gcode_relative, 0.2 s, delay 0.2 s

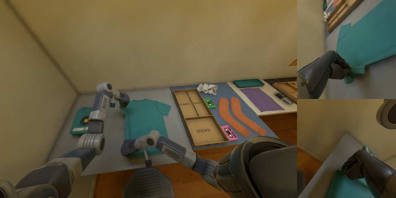R 268 101 52, 0 23 -97, 1 97 23, 0, tips 14 39 124, 22 50 125, 3 50 126, -13 47 122, -27 48 109. L 598 114 114, 10 19 -98, -20 97 17, 0, tips 14 -44 124, 21 -50 126, 2 -50 126, -13 -47 122, -27 -48 109. Base. Camera 111 -10 740, 65 -9 -76, -14 -99 0

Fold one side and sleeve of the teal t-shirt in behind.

T1 G91 G1 X-0.8 Y-10.4 Z0.8 A3.2 B0.0 C0.0 S0.0
T2 G91 G1 X-1.1 Y-25.5 Z0.0 A3.9 B-1.2 C-3.6 S0.0
